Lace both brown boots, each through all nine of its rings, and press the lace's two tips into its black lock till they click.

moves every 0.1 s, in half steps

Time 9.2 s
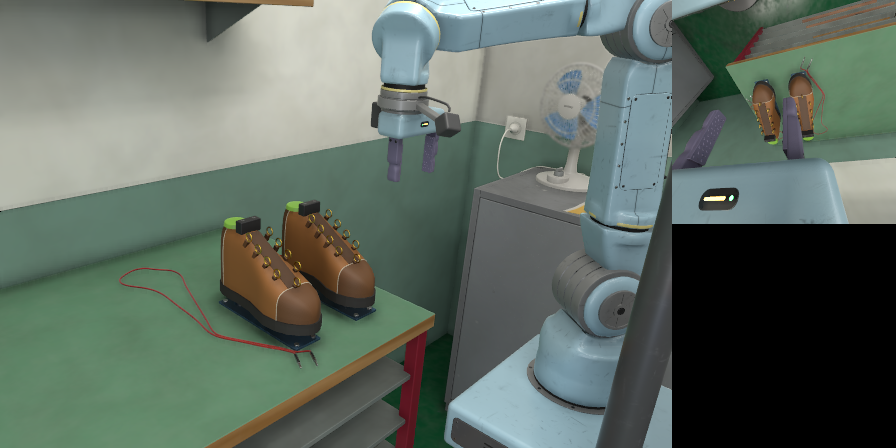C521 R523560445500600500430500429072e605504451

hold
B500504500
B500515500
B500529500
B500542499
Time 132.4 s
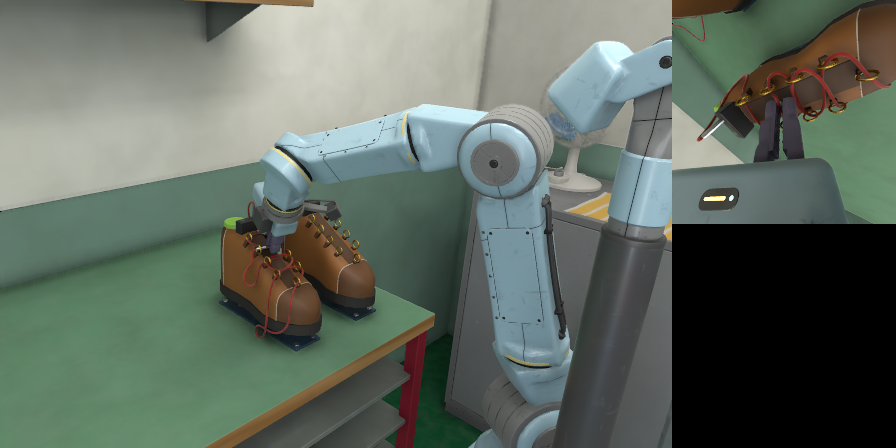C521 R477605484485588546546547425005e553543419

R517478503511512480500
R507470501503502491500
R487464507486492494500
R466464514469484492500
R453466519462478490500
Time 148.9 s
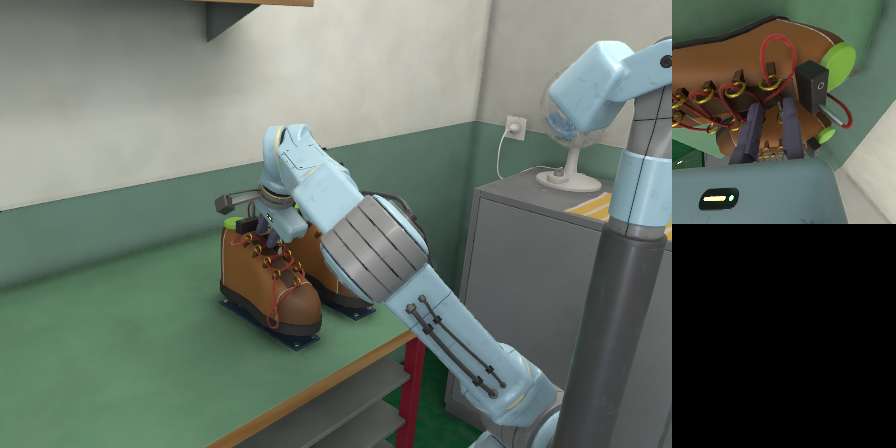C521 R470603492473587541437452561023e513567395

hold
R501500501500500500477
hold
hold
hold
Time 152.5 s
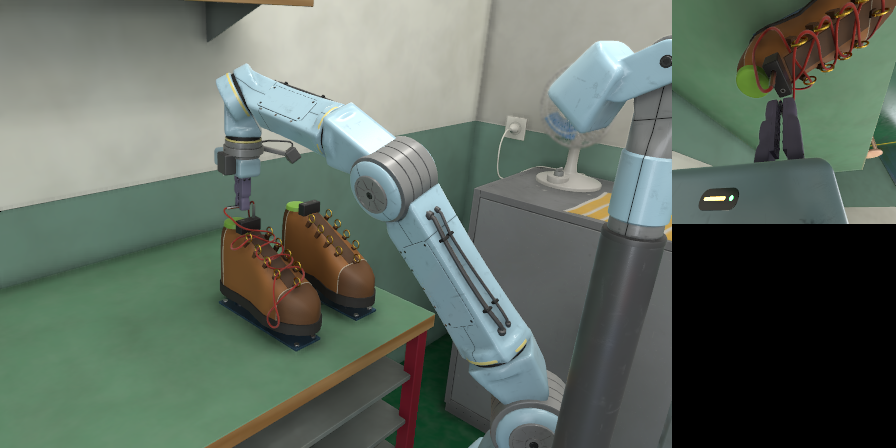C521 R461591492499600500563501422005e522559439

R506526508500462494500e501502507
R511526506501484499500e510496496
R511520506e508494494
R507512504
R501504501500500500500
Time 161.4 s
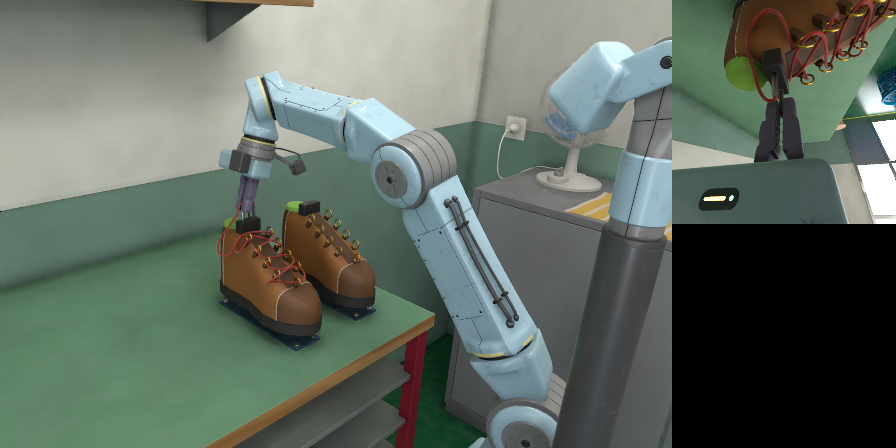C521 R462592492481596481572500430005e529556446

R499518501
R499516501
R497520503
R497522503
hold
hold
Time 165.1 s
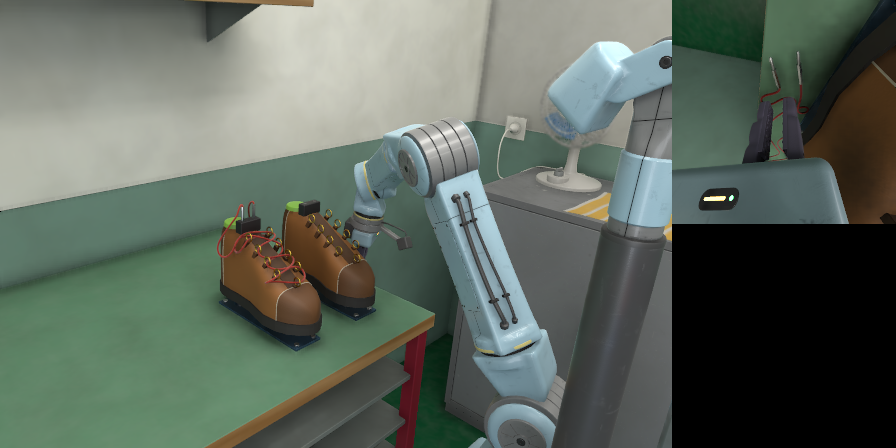C521 R517635526488599504468500405013e539553450

R497522500
R500508500
hold
hold
hold
R499510501500504500500
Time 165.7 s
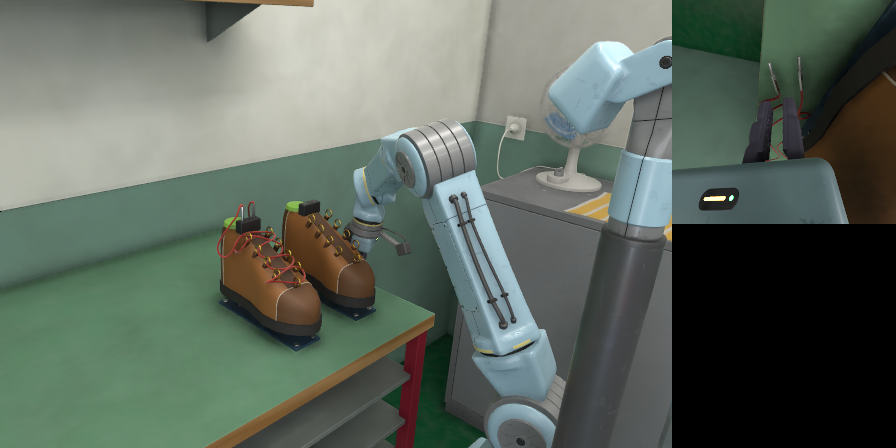C521 R517637526488599504468500405013e538554451

R499522504500508497500
R499526504500508497500e479512504
R499522501500506500500
R499516499
R500512500
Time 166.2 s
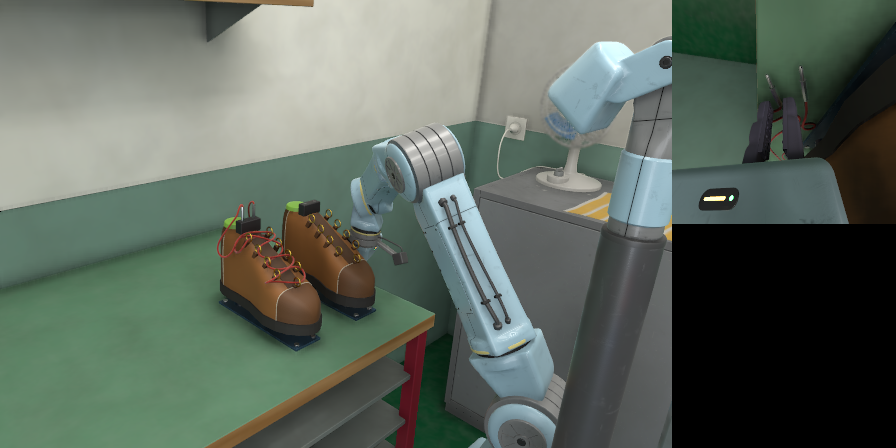C521 R517643527489599504463500407013e534556452

hold
hold
hold
R500500503
R501500504
R503502503
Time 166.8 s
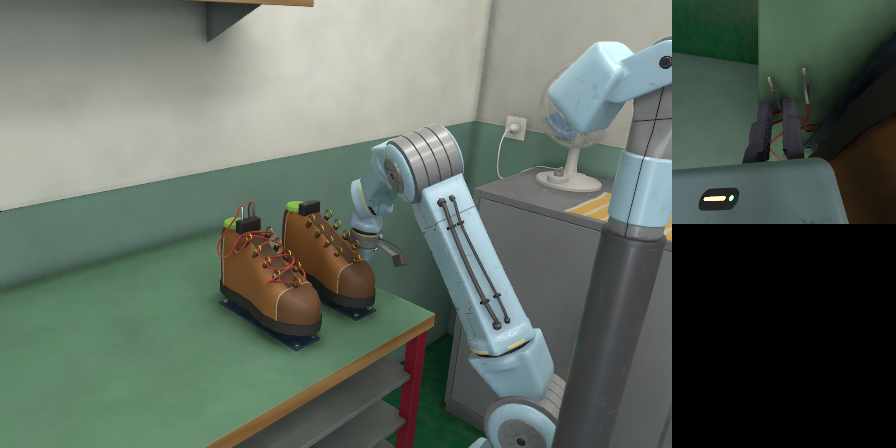C521 R517644527489599504463500407013e534556453

R501502501
hold
R500502500500500500487
hold
hold
hold
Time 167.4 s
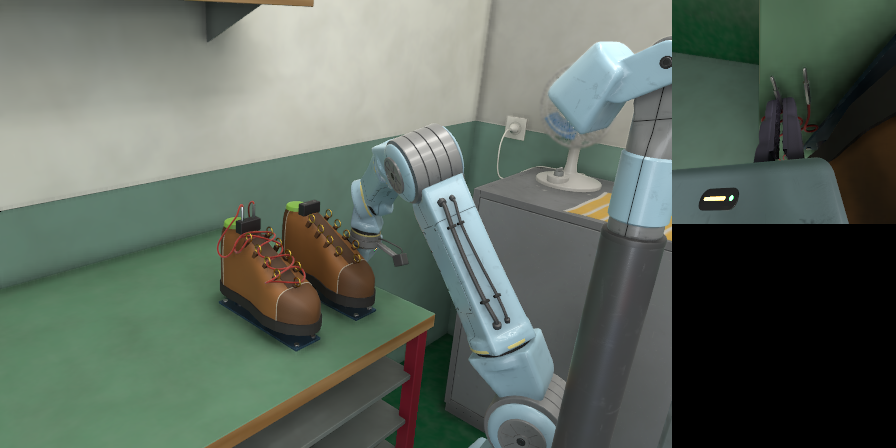C521 R517644527489599504463500407005e534556453

hold
hold
hold
hold
R500488500
R500470500
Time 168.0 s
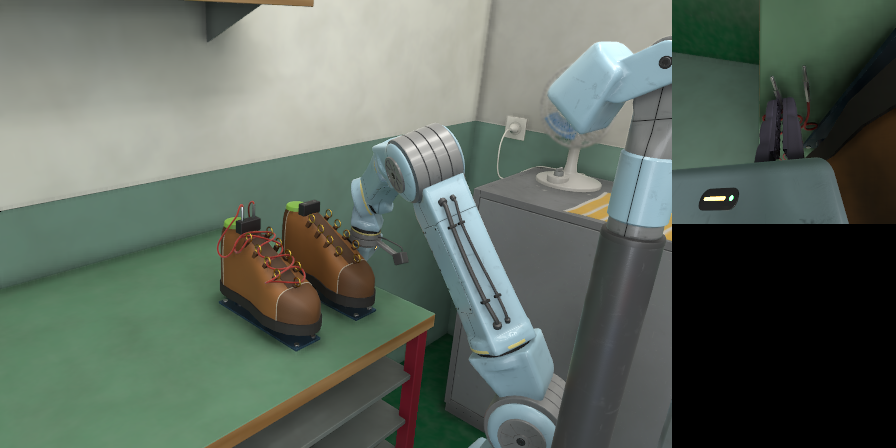C521 R517642527489599504463500407004e534556452

R500446500
R500428500
R500418500500502500500
R501416499500510503500
R504430490503530511500e524480467
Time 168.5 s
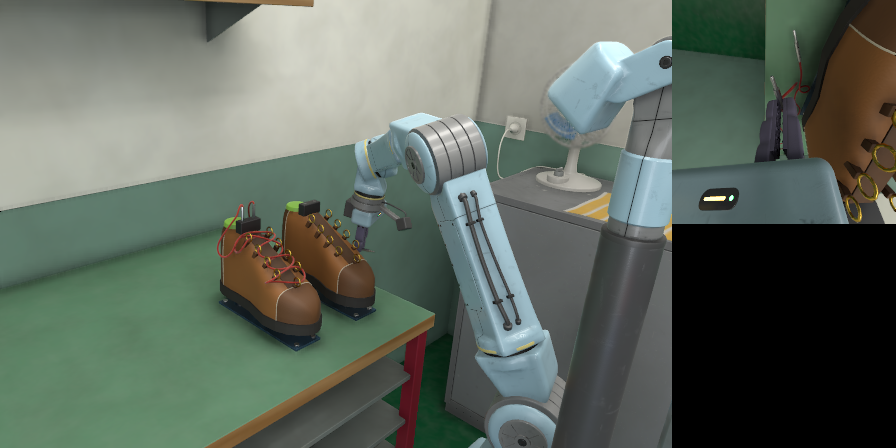C521 R517623527488599505460500408004e541551447

R508450483506550517500
R511470477507566521500
R514482477509574525500
R515488479507570524500
R514490480507564521500
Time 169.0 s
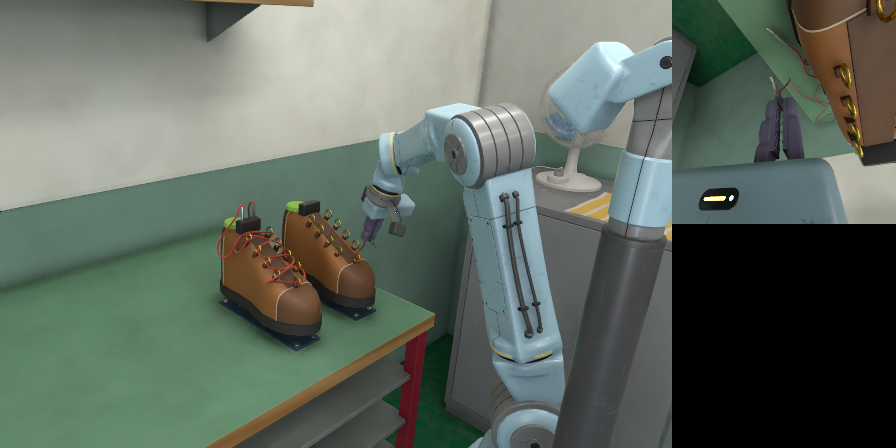C521 R521614521476594525413490452005e552544433

R513490482507560518500
R511490486506550517500e539488469
R508494489504536513500
R506496491502530510500
R507494493503528508500
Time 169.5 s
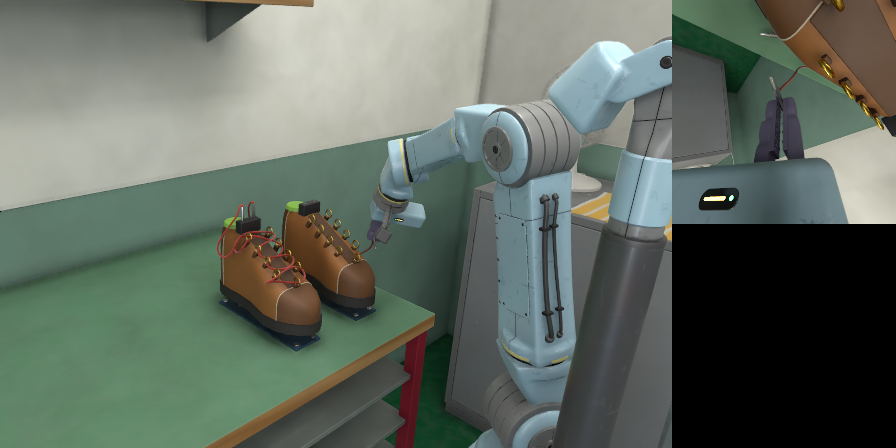C521 R524612517477589538403480489005e562541426

R507494490503526508500e549494498
R507496490503526508500e568494511
R506498491503528508500e575496521
R507496490503530511500e565500516
R508492489504536513500e550502504
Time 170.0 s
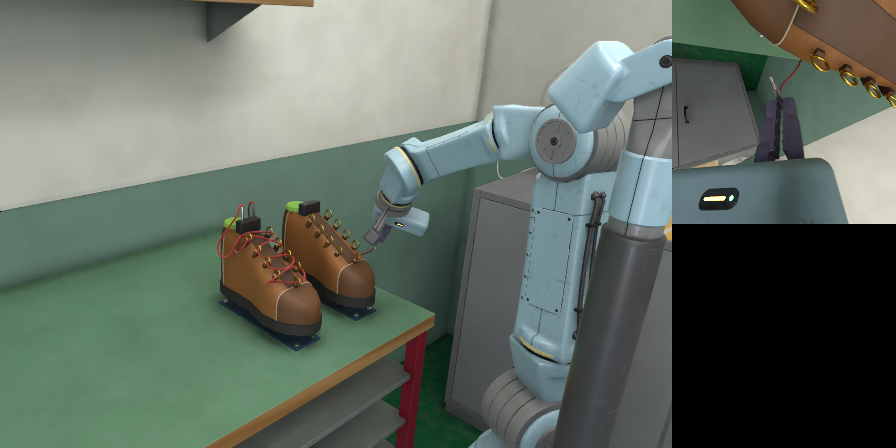C521 R526611515481586547405471514005e579540428

R510492487504538513500
R510492487503538514500
R511492486503542514500
R511492483504548516500
R511494480506554517500
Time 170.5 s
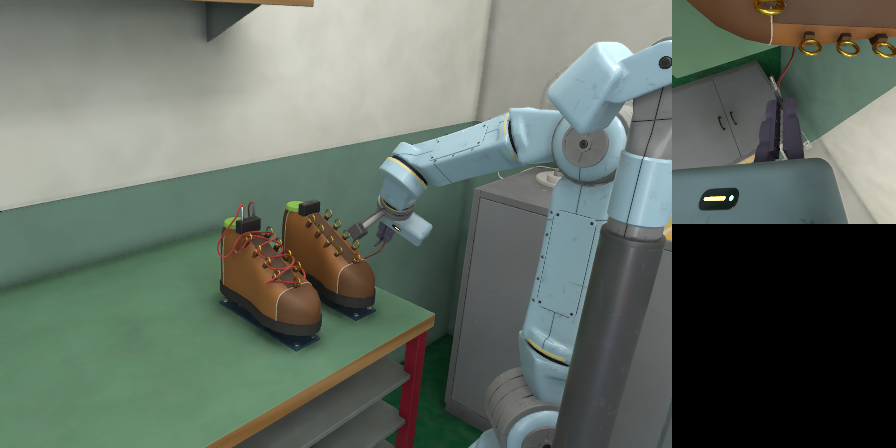C521 R528609511489582556420459545005e586540426

R504498479504546516500
R490504479503528508500
R483508480501514504500
R480508483
R486506489
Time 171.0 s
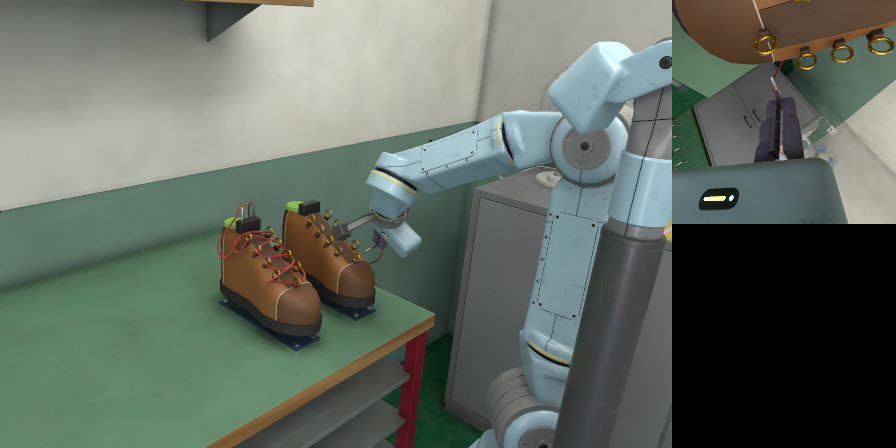C521 R526610505497580560437452561005e584540424

hold
hold
hold
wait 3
R497504503501502499500
R494508503503504497500
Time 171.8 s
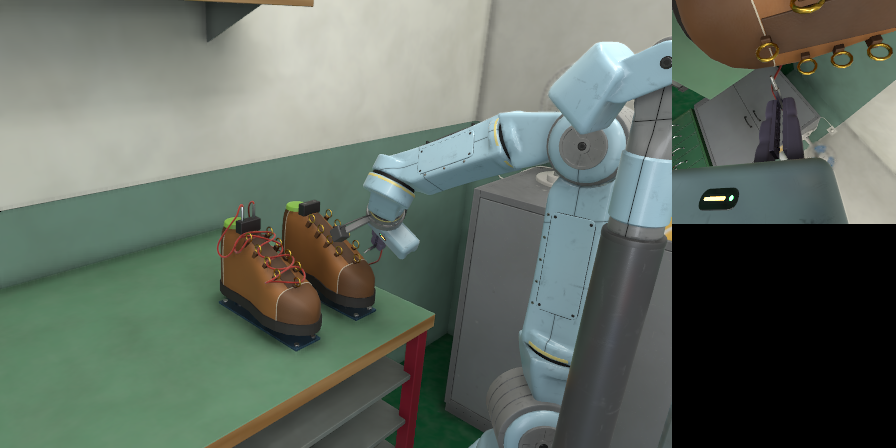C521 R525610506498580561437452561005e583540424

R493512504504504496500
R494512503504504496500
R496508501
hold
hold
